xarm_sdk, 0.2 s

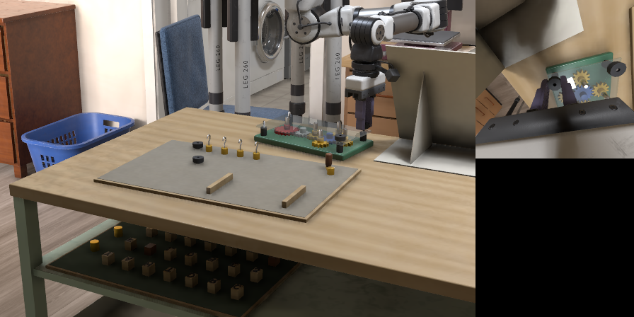R 714 -67 62, 1 0 -100, 51 -86 0, 23. Base. Camera 2339 -992 604, -89 33 -32, 35 94 -1
arm.set_servo_cartesian([714.2, -67.0, 61.6, 180.0, -0.6, 30.4])
arm.set_gripper_position(178)
base.move(0.0, 0.0, 0.0)

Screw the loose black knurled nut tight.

arm.set_servo_cartesian([714.2, -66.9, 60.6, 180.0, -0.6, 6.9])
arm.set_gripper_position(256)
base.move(-0.2, -0.1, 0.0)
